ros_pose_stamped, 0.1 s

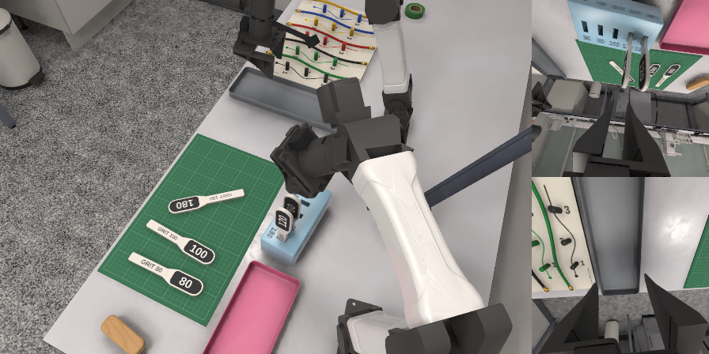R 398 -295 120, 7 0 -100, 0 100 0, 75. L 245 105 220, 63 -15 -76, 25 97 1, 22. Camera 180 486 836, 16 -52 -84, -96 -29 0
right_pose: {position: {x: 0.3980, y: -0.2953, z: 0.1200}, orientation: {x: 0.003, y: 0.999, z: 0.002, w: 0.033}}
right_gripper: {position: 0.0750}
left_pose: {position: {x: 0.2453, y: 0.1053, z: 0.2202}, orientation: {x: 0.119, y: 0.930, z: -0.036, w: 0.345}}
left_gripper: {position: 0.0220}

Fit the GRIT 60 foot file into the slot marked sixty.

left_pose: {position: {x: 0.2449, y: 0.1051, z: 0.2194}, orientation: {x: 0.117, y: 0.930, z: -0.035, w: 0.346}}
